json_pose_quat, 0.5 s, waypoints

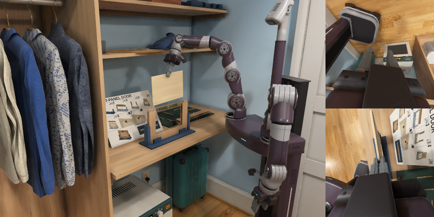R 470 -299 1289, 42 24 -88, 50 -87 -1, 6. L 248 382 817, -3 -33 -94, 99 8 -6, 40. Base. Camera 859 1173 1514, -23 -93 -28, -97 24 -1
{"right": {"position": [0.470, -0.299, 1.289], "rotation": [0.066, -0.936, -0.248, -0.240], "gripper": 0.006}, "left": {"position": [0.248, 0.382, 0.817], "rotation": [0.103, 0.664, 0.729, -0.132], "gripper": 0.040}, "base": [0.000, 0.000, 0.000]}

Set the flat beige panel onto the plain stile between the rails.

{"right": {"position": [0.469, -0.291, 1.278], "rotation": [0.064, -0.936, -0.253, -0.237], "gripper": 0.000}, "left": {"position": [0.249, 0.383, 0.816], "rotation": [0.103, 0.664, 0.729, -0.131]}}
